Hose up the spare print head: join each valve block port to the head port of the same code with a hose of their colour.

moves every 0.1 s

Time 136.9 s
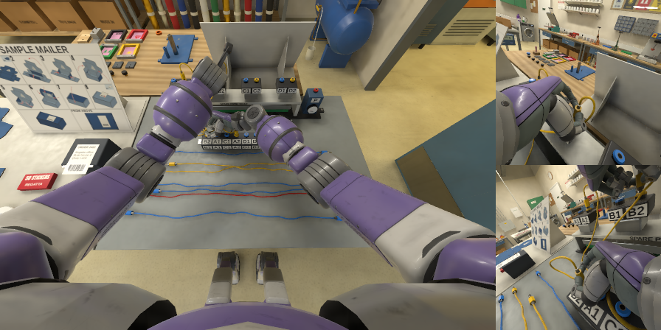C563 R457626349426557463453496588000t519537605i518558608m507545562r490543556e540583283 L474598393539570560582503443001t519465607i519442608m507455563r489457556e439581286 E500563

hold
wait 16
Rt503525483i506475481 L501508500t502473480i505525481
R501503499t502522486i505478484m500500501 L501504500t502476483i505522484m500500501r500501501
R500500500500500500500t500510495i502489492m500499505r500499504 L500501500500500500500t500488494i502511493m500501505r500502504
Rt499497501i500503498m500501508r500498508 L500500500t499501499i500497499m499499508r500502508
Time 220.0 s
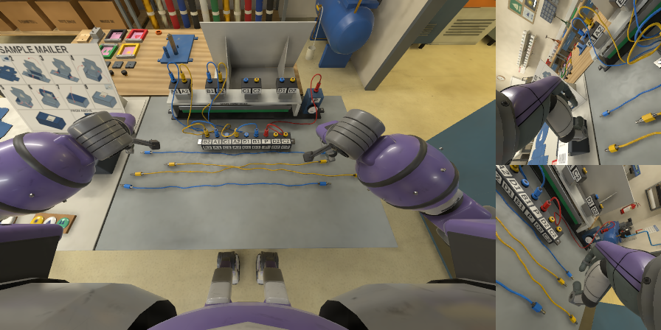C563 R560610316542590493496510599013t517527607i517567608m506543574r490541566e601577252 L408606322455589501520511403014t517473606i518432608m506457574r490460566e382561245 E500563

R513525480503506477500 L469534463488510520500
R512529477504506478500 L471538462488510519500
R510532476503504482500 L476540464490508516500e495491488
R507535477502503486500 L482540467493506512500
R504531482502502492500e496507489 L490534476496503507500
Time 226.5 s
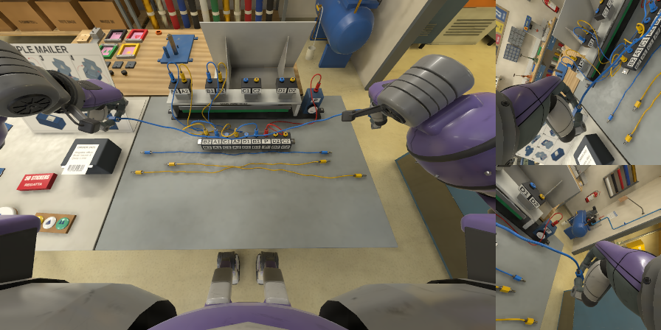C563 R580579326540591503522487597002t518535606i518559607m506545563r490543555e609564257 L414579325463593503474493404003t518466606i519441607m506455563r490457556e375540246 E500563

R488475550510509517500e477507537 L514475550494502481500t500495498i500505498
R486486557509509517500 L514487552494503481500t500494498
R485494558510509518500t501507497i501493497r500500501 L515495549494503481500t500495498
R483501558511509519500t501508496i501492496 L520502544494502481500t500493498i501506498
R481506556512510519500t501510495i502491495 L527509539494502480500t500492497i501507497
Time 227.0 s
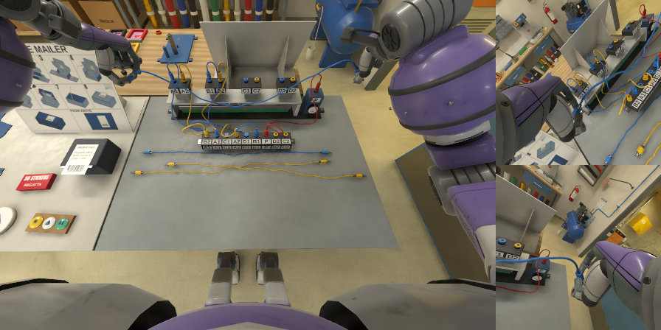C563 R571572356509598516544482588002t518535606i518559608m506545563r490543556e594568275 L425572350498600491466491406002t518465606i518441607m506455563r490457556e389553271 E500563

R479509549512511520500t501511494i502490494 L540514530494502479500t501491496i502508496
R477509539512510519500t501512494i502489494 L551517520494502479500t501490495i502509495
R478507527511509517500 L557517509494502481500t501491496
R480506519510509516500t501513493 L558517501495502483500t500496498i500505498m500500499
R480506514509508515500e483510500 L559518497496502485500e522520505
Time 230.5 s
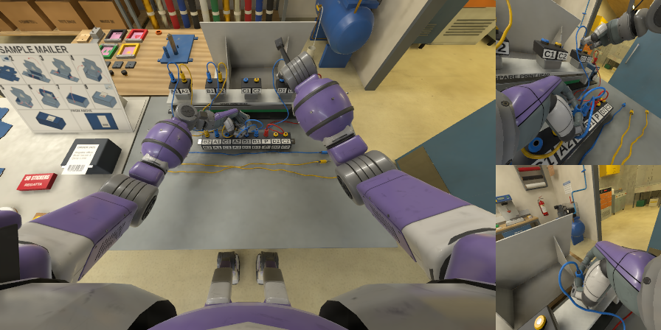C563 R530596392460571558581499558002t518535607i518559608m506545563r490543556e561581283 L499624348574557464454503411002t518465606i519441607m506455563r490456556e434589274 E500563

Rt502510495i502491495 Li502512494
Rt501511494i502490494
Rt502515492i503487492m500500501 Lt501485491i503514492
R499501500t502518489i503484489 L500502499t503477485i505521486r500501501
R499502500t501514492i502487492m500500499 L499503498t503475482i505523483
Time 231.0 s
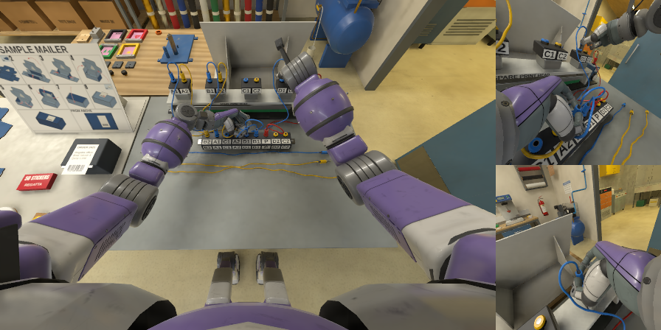C563 R530597392460571558581499558002t518535606i519559608m506545563r490543556e561581283 L499624348574557464454503411001t518465606i518442607m506455563r490457556e434589274 E500563

R498504500t501513493i502488493m500500499 L499504497t503474482
R498506500t501515491i502486491 L499506497r500500499
R498507500t502518489i503484489 L499508498i505524482
R499508500t502520488i502481488 L499509498499500499500
R499508500t503522486i502479486 L499509498
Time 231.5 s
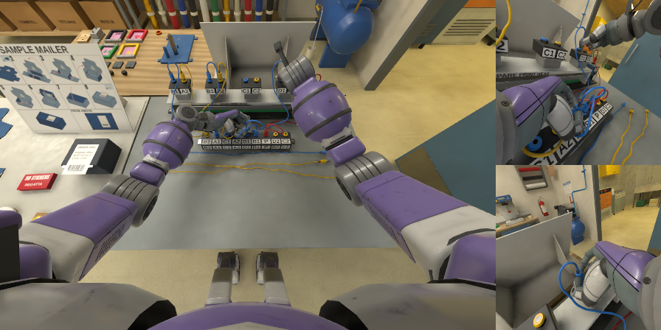C563 R530598393460570558581498558002t519535606i519559608m506545562r490543556e560582283 L499625348574557464454504411000t519463606i519441608m506455563r490457556e434589274 E500563

R499508500t503525483i505477483 L498509498
Ri505476482 L498508498
R498506500
hold
hold
hold
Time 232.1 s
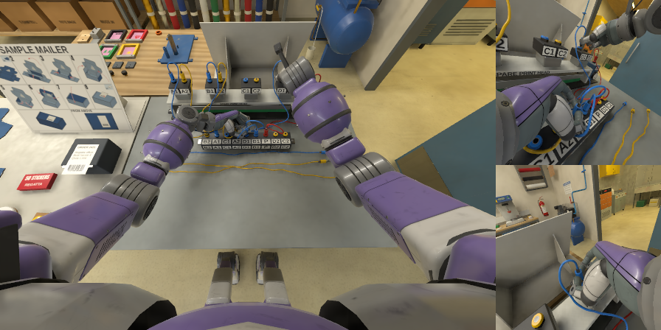C563 R530599393460570559581498558001t520536606i518559608m506545562r490543556e560582283 L499626348574557464454504411000t519462606i519441608m506455563r490457555e434589274 E500563

hold
L497507496
L497506495
L498507496
L500508497
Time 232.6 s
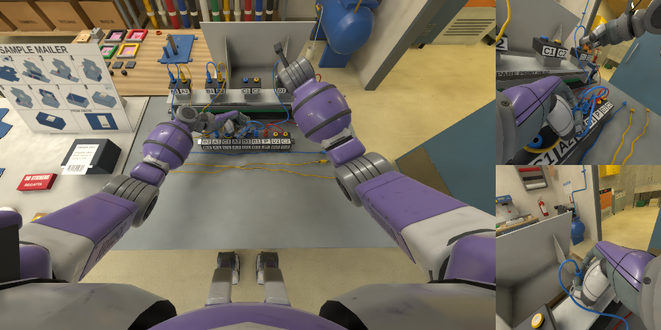C563 R530599393460570559581498558001t520536606i518559608m506545562r490543556e560582283 L499626348574557464454504411000t519462606i519440608m506455563r490457555e434589274 E500563

L499508498
L498508499
L497508499
L496508498
hold
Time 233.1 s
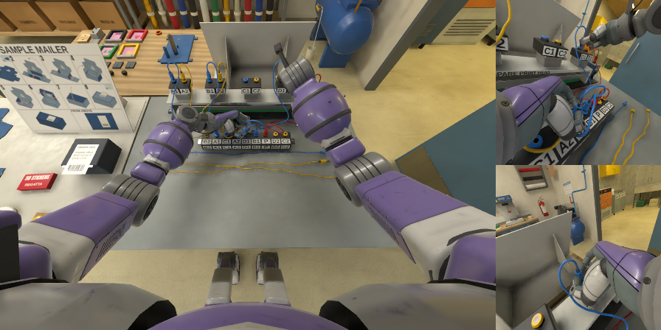C563 R530599393460570559581498558001t520536606i518559608m506545562r490543556e560582283 L499626348574557464454504411000t520462606i519441608m506455563r490457555e434589275 E500563

L498509497
hold
hold
R499503500t500519488i504480487 L499505498500500499500
R500501500500500501500t499507496i501492496 L500501499500500500500t501483489i504519487m500501502r500501503
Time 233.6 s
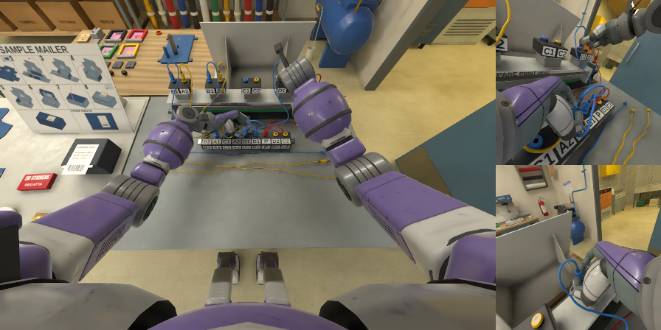C563 R530599392460571558581498558001t520536606i518559608m506545562r490543556e560582283 L499626348574558465454504411000t520462606i519441608m506455563r490457555e434589274 E500563

Rt500499500i500501500 L500500500t499497497i501506496m500502507r500501505
R500500500t500499500 Lt498508500i499495499m500501507r500504507
R500498500500500500500t500498500i500502500 L500499499t498509501i499493500m500501508r500502508
R500496500t500497500i500503500 L500497499t498509501i499492500m500500502r500502505
Rt500494500i500505500m500499502r500499501 Lt499507501i500496500m500500502r500500504
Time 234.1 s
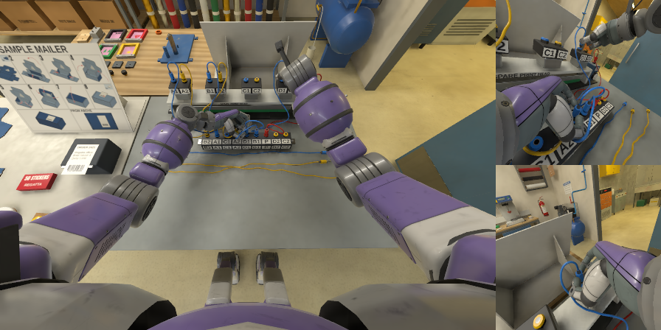C563 R530597392460570559581498558006t520533606i518562608m506545562r490543556e561582282 L499625348574558464454504411012t517472606i517434608m506457572r490461565e434589274 E500563

Rt498495500i499504500m500499506r500499505 Lt499503500i500499500m500500502r500499504
Rm500500507r500499505 Lt500499500i500501500m500500503
R500501500t498499500m500500506r500499505 Lr500499502
Rm500500506r500499505 Lr500500499
Rm500499505r500499504 Lr500500498
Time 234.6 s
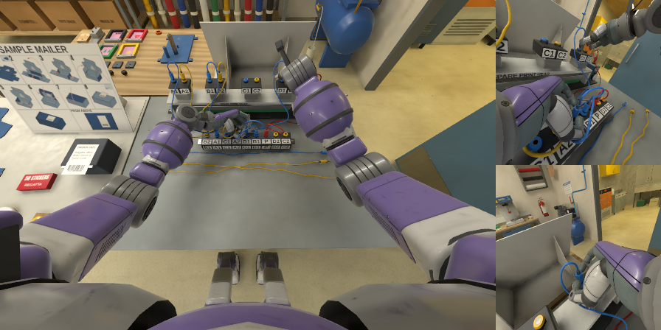C563 R530597392459570559581498558011t518529606i517566608m506544572r490541564e561582283 L500625348574557464454504411012t517472606i518434607m506457574r490460567e434589274 E500563

Rr500499503
Rt499499500
hold
Rr500500501
hold
L500500500
R500496500500500501500t500505500i501494500 L500494500501500504500t500496500i500505500
R500486500501500503500 L500484501502500512500
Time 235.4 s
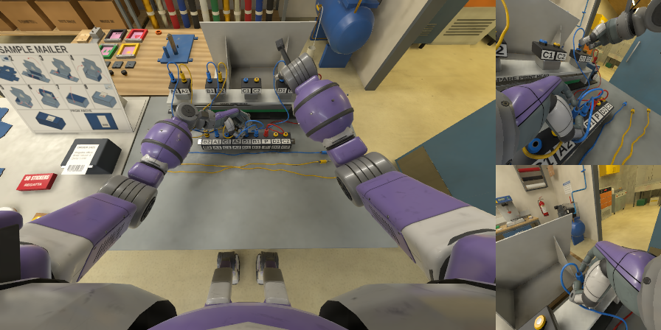C563 R530596392459569559581499558008t517530606i518563608m506543574r490540566e561582283 L500623348571561465454503411009t517470606i518436608m506457574r490459566e433589273 E500563

R500483500502501503500 L500483501503500513500t500496500
R501492500i500496499 L499492501502500507500i500505500
R500501500t500501500 L499501501t500498500
R500503501t500502500i500498500 L500503501t500498500i500503500
R500504500t500503500 L501504500t500497500
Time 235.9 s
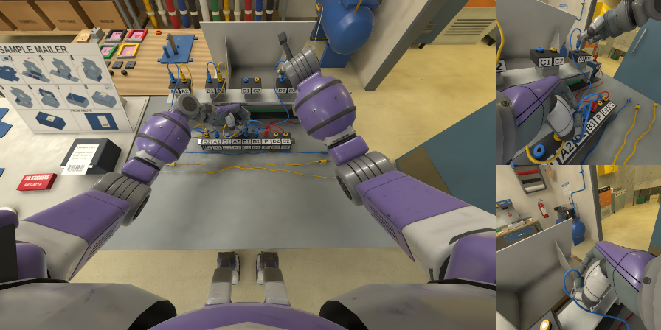C563 R530593392458568560582500557002t517534606i518558608m506543574r490540566e561582283 L499621349565568466454500411002t517466606i518442608m506457574r490459566e430587274 E500563

R500505500t501504498i501494498m500500499r500500499 L500505500t500499499i500503499
R500507500t500501500i500499500m500500501r500500499 L500507499t501493495i502509495m500500498r500500498
R500509500t501502498i501496498m499500500 L500509499t499500500i500501500m499500500r500501500
R499512500t500506497i501493497m500500497r500500497 L500511498t500496499i501504498m500500499r500500499
R497515500t501509495i502492496 L499514497t500492497i501508496m500500497r500500497
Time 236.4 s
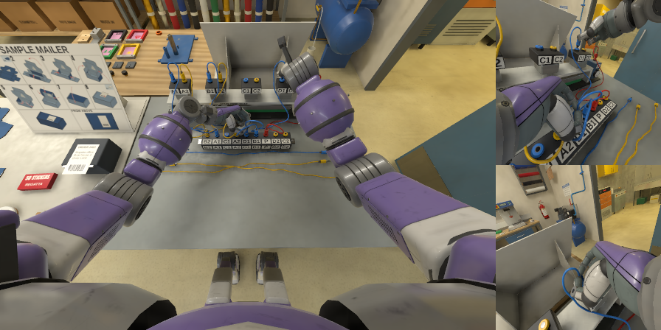C563 R530594393458567561582499557000t518534606i519556606m506543572r490540564e561582283 L499622349566568467454502411000t519463604i519445606m506457573r490460565e431588275 E500563

R497516500r500500497e501502499 L500516497t500491496
R499517502t501509496i501494499m500500497r500500497 L501516498t499492497i501508497m500500497r500500497
R500514502m500500497 L501513499m500500497r500500497
R501512501t500510495m500500497r500500497 L498512500t499493498i501507498m500500497
R502512500i499493498m500500497r500501497 L497512500m500500497r500499497
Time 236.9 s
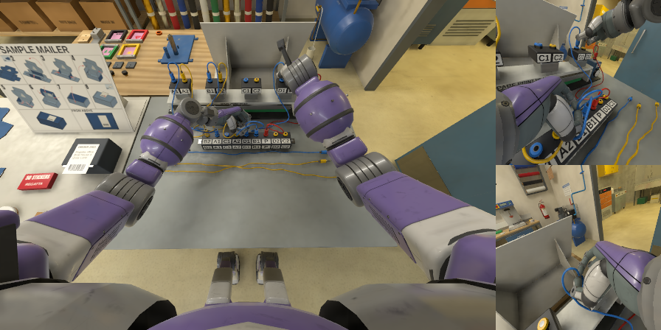C563 R530596394458567561582499558000t519534606i520555605m506543568r490540560e561582284 L500624349566568467454502411000t520463603i519446605m506456568r490460560e432588275 E500563

R501512498498500500500 L496512499i501506498m500500497r500499497
R500513498t500509496i500494499m500500497r500501498 Lt499494499i501506499m500500497
R499514499t501508496r500501498 L497512498i501505499m500500497r500499498
Ri501495499m500501498 Lr500499498
Rm500501498r500501499 Lt498495499m500499498
Rt500507496 Lt498496499i500505499r500499499
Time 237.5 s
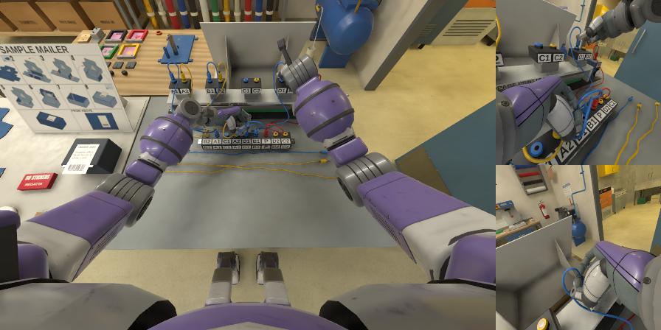C563 R530595393457567561582499558001t518534606i520555605m506544563r490542556e561582283 L500624349566568468454502411000t520462604i520445605m506456563r490458556e431588275 E500563

Rt500508496m500501499 Lm500499499
Rt500509496i500494499 Lt498496500i500504500
R499510500t500505498i500497500 L498509499t498497500i500503500m500500501r500500501
R500505500499500501500t501500500i500499500m500499500 L499503499499500500500t498503502i499497502m500501505r500502504
R504497495500500500500t500499500i500501500 L494495501500499501500t498508502i498490502m500501509r500502508
R510486486500499499500t500498500i500502500 L485484503t498510503i498488502m500501509r500500507
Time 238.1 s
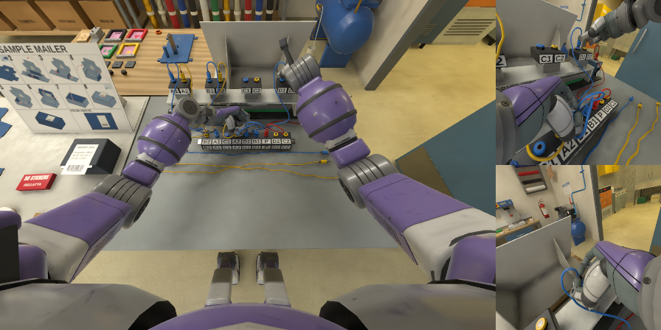C563 R532594391457567560581499558002t519533607i519555605m506544563r490543556e562582281 L498621348565569468455501411004t518467605i518440607m507457569r490459561e430588273 E500563

R516477476499498497500t500497500i500503500 L473472501501499503500t499509503i499490501r500501506
R521476468496497494500t499494501i499507501m500500504r500499503 L462467494502499507500t499505501
R523482463493495490500t499494500i498509502m500499506r500499505e533495487 L452468487502498512500i500499500m500500502
R523488462492494487500m500499509r500499505e535492487 L450472481502497514500
R525495460490492484500t500499499i499505501m500500506r500499506 L448476476502496517500t500500499
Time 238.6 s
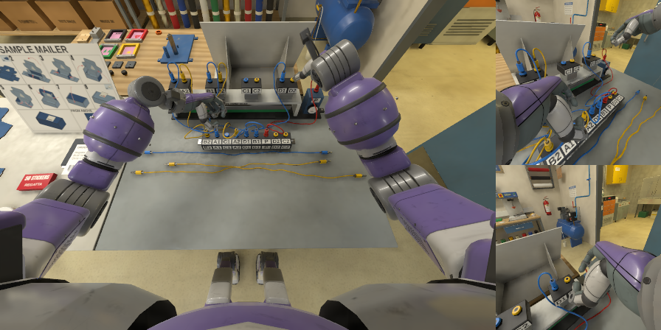C563 R542584375464577553577493563012t517527607i518565607m506543569r490541560e577582275 L477607345554580473458498409014t517474607i517433608m506457574r490460566e412582269 E500563

R526501459488491482500m500500505r500499505 L450481473503495519500
R529506459487491480500i500501501 L452486475503495522500
R531512461486490479500m500500502 L458493479503495523500
R533516464486489478500r500500501 L464499484504495524500
R533519466486489478500e532482482 L469504487504494525500
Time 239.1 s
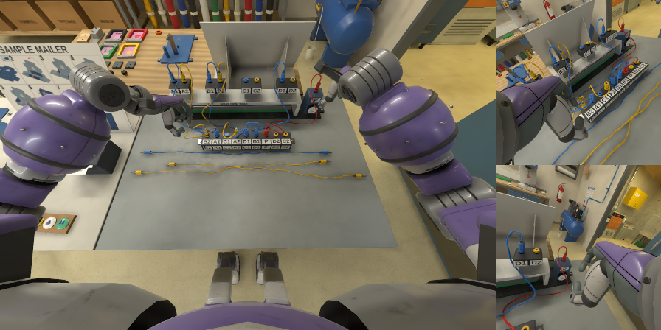C563 R559589353489595529560483578013t518527606i518567608m506543574r490540565e595576266 L452601333520597484470491405014t517474606i517433608m506457574r490460566e393572259 E500563

R533520468486490478500e530481482 L473506491504494525500
R533521469486490478500 L477509494504494525500
R534522471486490478500 L480511496504494525500
R533524472486490478500 L483514496503494524500
R533526472486490478500 L484516497504495524500
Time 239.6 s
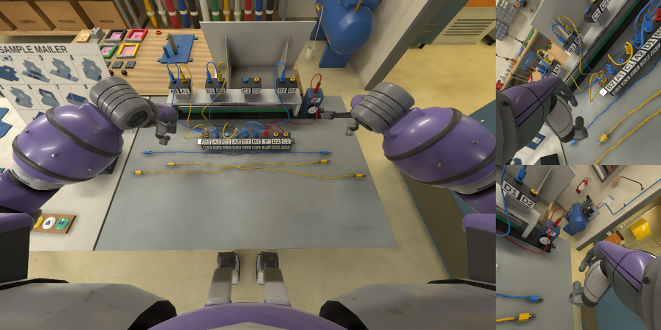C563 R580601334530595503534486593013t518527606i518567608m506543574r490540566e609566255 L437606330472596492488489401014t517474606i517433608m506457574r490460566e392570259 E500563

R533529471486490478500 L484518496504494525500
R532533469487490479500 L484522494504494525500
R531537467487490479500 L485527492504494524500
R528540466488492481500 L487532488504495521500e510512497
R523542468491493485500 L489536485503496518500
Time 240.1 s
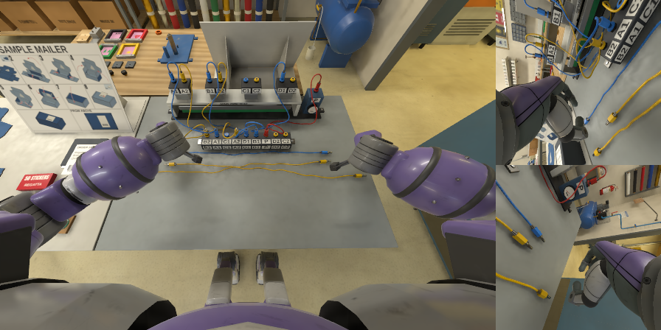C563 R598619316564577491514500599013t518527606i518567608m506543574r490540566e615561245 L427619326436577494503495400014t517474606i517433608m506457574r490460566e398576259 E500563

R515540473494495490500 L492535485502498512500
R508533479497498495500 L496530486501499506500
R503523486498499498500 L498522489
L500510495500500501500
R500502499
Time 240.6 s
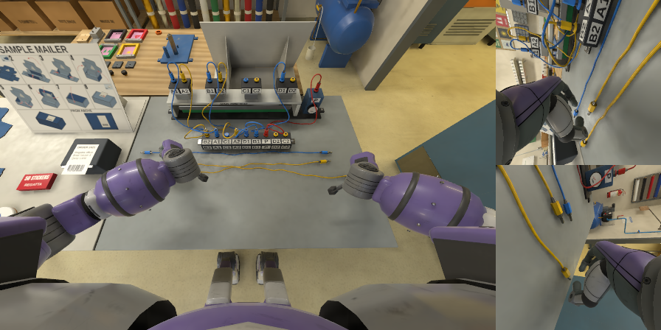C563 R601631308569571490510504599013t518527606i518567608m506543574r490540566e614563241 L425630320429571494505497400014t517474606i517433608m506457574r490460566e400581255 E500563

hold
hold
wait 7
R500508502500495499500e500499502 L500510502500501500500
R501515504500491499500 L500520504
R501517504500492499500 L500521503500501500500
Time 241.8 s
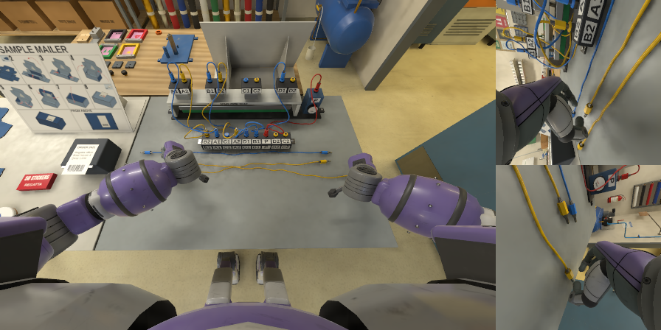C563 R601635309571571495504504600013t518527606i518567608m506543574r490540566e614563241 L425635321429571495504496400014t517474606i517433608m506457574r490460566e401582255 E500563

R501515502500495500500 L500516502
R500512501500498500500 L500512501
R500508500 L500508500
R500504500 L500504500
hold
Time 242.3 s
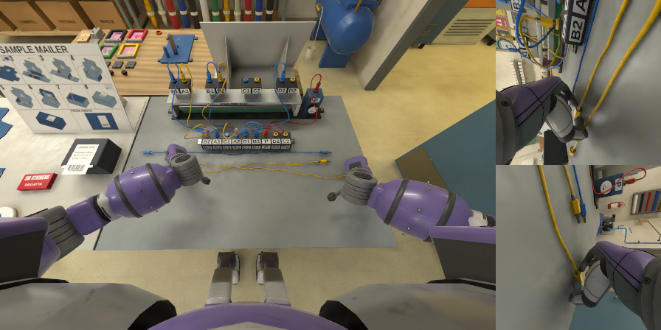C563 R602639310571570498500503600013t518527606i517566607m506543574r490540566e613565241 L425640323429571496503497400013t517474606i517434607m506457574r490460566e403583255 E500563

L501503499
Ri500501501
Rt500503501i500498501 Lt500498500i500502501
Rt500505500i500496500 Lt500495500i500504501
hold
Ri500495500 Li500504500
Rt500502500 Lt501498500i501505500
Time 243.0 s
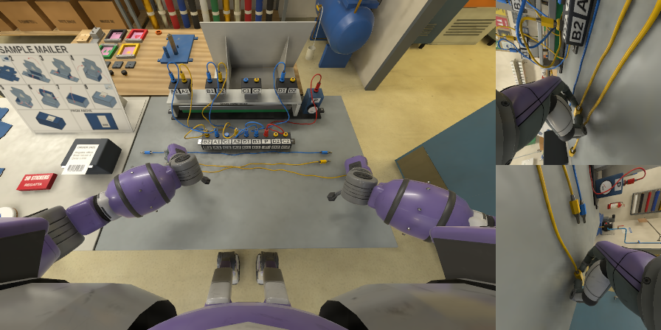C563 R602639310571570498500503600007t517531606i518564607m506543574r490540566e613565241 L425639323429571496503498400008t517469606i518435608m506457574r490460566e403583255 E500563

Ri500496500 Lt500498500
Rt500502500i500496500 Lt500498500i500505500
Rt500502500i500496501 Lt500498500
Rt500503500i500496501 Lt500498500i500504501
Rt500500499i500499499
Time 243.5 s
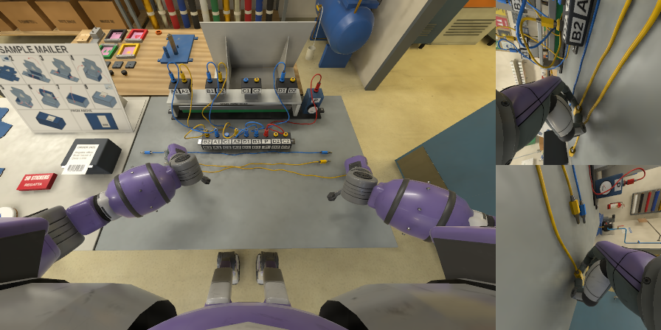C563 R602639310571570498500503600003t517534607i518561608m506543574r490540566e613565241 L425639323429571496503498400004t517467606i518439607m507457574r490460566e403583255 E500563

Rt501505497i501495497m500500498r500500498 Lt500500499i500502499
Rt502509494i502490494m500500497r500500497 Lt501495497i501506497m500500497r500500498
Rt502510495i502489495m500500497 Lt502490495i502510495r500500497
Rt501510495m500500497r500500497 Lt502489495i502510495m500500497
Rt501510495i502490496m500500497r500500497 Li502511495m500500497r500500497
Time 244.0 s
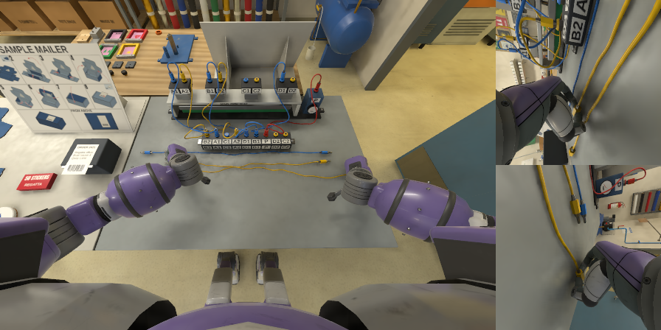C563 R602639310571570498500503600002t517535605i518560606m507543570r490541562e613565241 L425640323429571496503497400002t517465605i518441606m507457571r490460563e403583255 E500563

Rm500500497 Lt501489495m500500497r500500497
Rt501511495i502489495m500500497r500500497 Lm500500497
Lm500500497r500499497
Rm500500497r500501497
R500501499 L500501498i502511495m500500497r500499497
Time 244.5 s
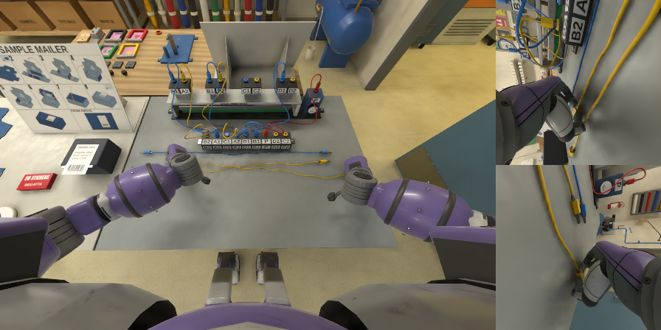C563 R602639310571570498500503600001t517535606i518560607m507543566r490541559e613565241 L425640322429571496503497400001t517465606i518440607m507457567r490459559e403583255 E500563

R498489500 L500490499500500500500
R496474501500500501500m500501498r500501498 L498475500501499499500t502489494m500500497r500499498e491490503
R492459503500500503500t501509495i502491495 L495459502502498497500t502490495i502509496m500499498e485484504
R487452502499499504500t501505497i501494497m500501498 L491451501502498496500t501494497i501506498m500499498r500499499e481481502
R483446503498499506500i501495498m500501499r500501499 L486447500503497495500t500495497i501505498m500499499r500499499e478478499
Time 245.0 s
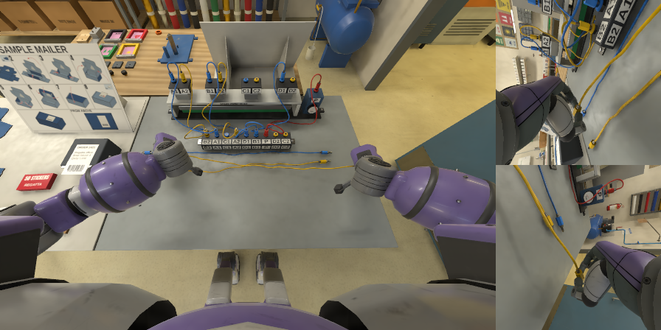C563 R597621311567574498498504600002t518535606i518559607m507545563r490542556e617557241 L423621322433574496505500400002t518465606i519441608m507456563r490458556e397577255 E500563

R480443504498498508500t501506497i501494497 L483443500504496493500t500493496i501506497m500499499e476474498
R479444507497498509500t500508496i501493496 L482443501505495492500t500492495i501507496e477472497
R478444510497498510500t501509496i502491496 L482444503505495491500t501491495i502509496
R479445516497498512500t501510495i502490495 L485445507506494489500t501490494i502510495
R480448522496497514500t501511494i502489494 L490448511507493488500t501488494i502511494
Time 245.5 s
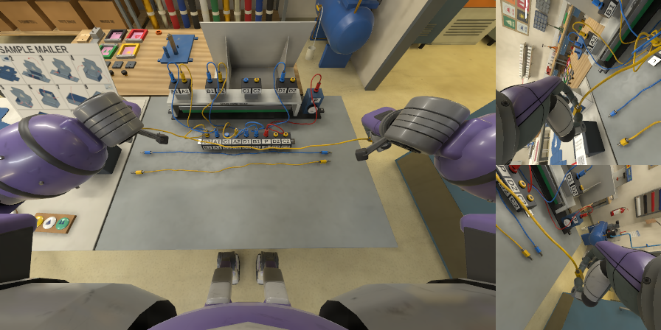C563 R585591317552585497493508599002t518535606i519559607m507545563r490543555e621546246 L415591325448585499516509402002t518465606i520441608m507455562r490457556e385563254 E500563

R483452532496497515500t501509495i501491495 L497452518508492486500t501490495i501509495
R485459540496497517500t500508496i501492496 L503458525508492485500t501494497i500505497
R485467548495496520500t500504498i501496498 L509467535509491483500t501495498i500504498e513503527
R485474553495495521500 L513474544511490481500
R485486551495495521500t500505497i501495497 L515486551511490481500t500495497i500505497
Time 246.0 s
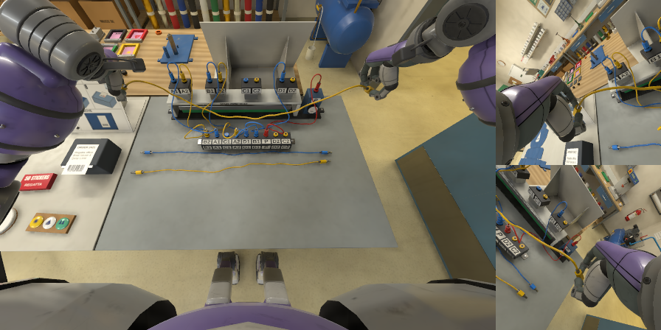C563 R576573338524597492483512598002t518535606i518559607m507545563r490543555e613550264 L419573340473596507533516407002t518465606i519441608m507455562r490457556e390562266 E500563

R484495549496495521500t501506497i501494497 L516495555512490481500t500493496i500506497
R483504541496495521500t501508496i501493496 L521502553512491482500t501492495i501507496
R482510533496496520500t501509496i502492496 L528505548511491482500t501490495i502508496
R481514524496497519500t501510495i502491495 L539507541511491483500t501489494i502509495
R481515515496497518500t501512494i502489494 L547507533511491484500t501488493i502511494
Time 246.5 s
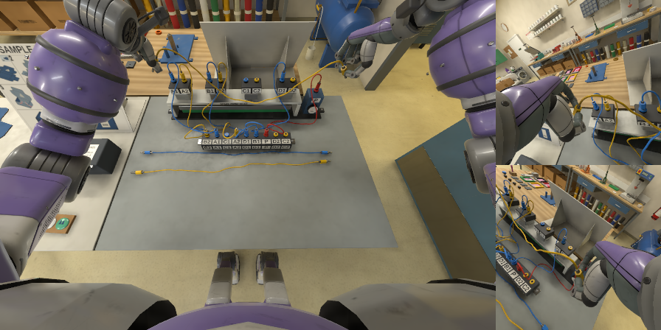C563 R564575359484597483469511594002t518535606i519559607m507545563r490543555e601555279 L436574369507596526557517420002t518465606i519441607m507455562r490457556e409569281 E500563

R480516507497496517500t501509495i501491495 L554506525510492485500t501488494e539512517
R480516502497496516500t500505497i500494497 L558505519509493486500e539510514
R480516498497497514500t500504498i501496498 L558504514509493487500t501487493e540511511
R480518495497498514500 L558505512508493487500e541510509
R478523494496497515500 L559507513508493487500e543508508
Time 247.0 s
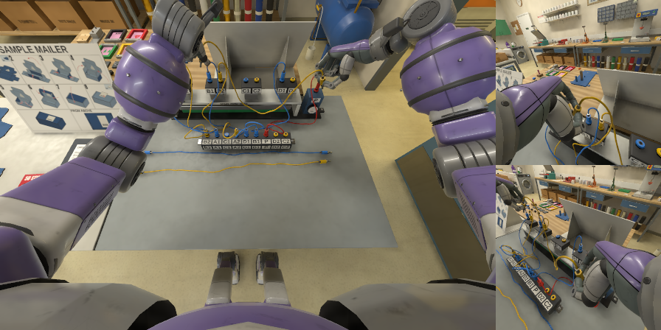C563 R553583359461589476461507592003t518535606i518559607m507545563r490543555e595562280 L465576378525588541570512430002t518465606i518441608m507455562r490457556e431575289 E500563

R476528495496497515500t500505498i501495498 L558508515508493487500e536501508
R474537496497497514500 L553514518508494487500e532499507
R472546497497497514500 L548518521508494487500e535501504
R474549499497497512500 L538521521507494489500e533502501
R477546501498498510500t501506497i501494497 L528520519505496491500
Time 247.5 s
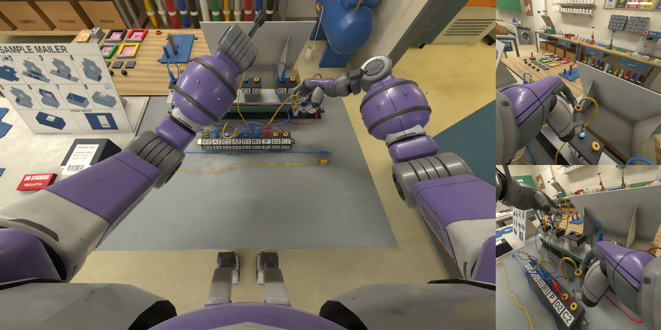C563 R537606357439572467454502589003t518535606i519559607m507545563r490543555e585574278 L495584390539572557581503441002t518465606i518441608m507455562r490457556e450575292 E500563

R482539501499499507500t501507497i501493497 L517518516504497493500
R487530501499499504500t501509496i501492496 L509514512503498495500
R493516501t501510495i502491495 L503507507
R498505501t501511494i502490494 L500502502t501491496i502508496
Rt501510495i502491495 Lt501494498i501505498
